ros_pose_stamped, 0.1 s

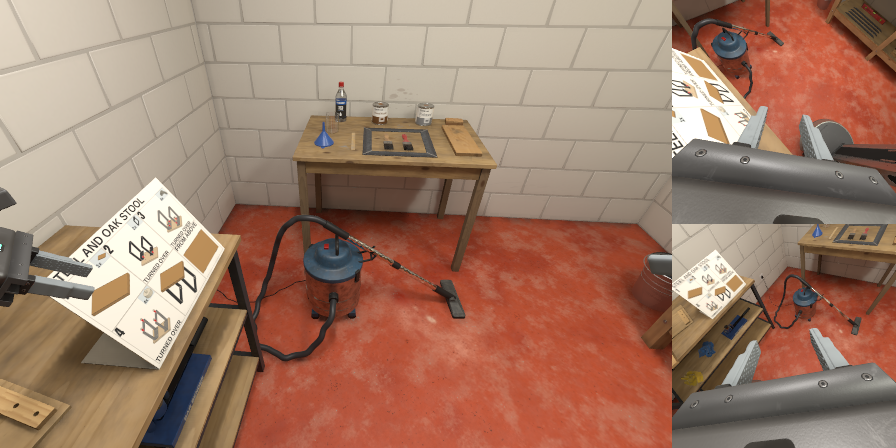R 478 -319 473, 58 58 -57, 71 -70 0, 70. L 411 473 343, 47 -49 -73, -73 -69 -1, 46. Base. Camera 132 15 723, 79 14 -60, 18 -98 0
right_pose: {position: {x: 0.4785, y: -0.3190, z: 0.4734}, orientation: {x: -0.818, y: -0.341, z: -0.428, w: 0.176}}
right_gripper: {position: 0.0698}
left_pose: {position: {x: 0.4109, y: 0.4730, z: 0.3430}, orientation: {x: 0.855, y: -0.369, z: 0.337, w: 0.140}}
left_gripper: {position: 0.0455}
base: {forward: 0.0000, left: 0.0000, turn_left: 0.000}

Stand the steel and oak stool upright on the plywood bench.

right_pose: {position: {x: 0.4818, y: -0.3182, z: 0.4724}, orientation: {x: -0.818, y: -0.341, z: -0.427, w: 0.177}}
left_pose: {position: {x: 0.4131, y: 0.4734, z: 0.3419}, orientation: {x: 0.855, y: -0.369, z: 0.337, w: 0.141}}
base: {forward: -0.0295, left: 0.0004, turn_left: -0.026}
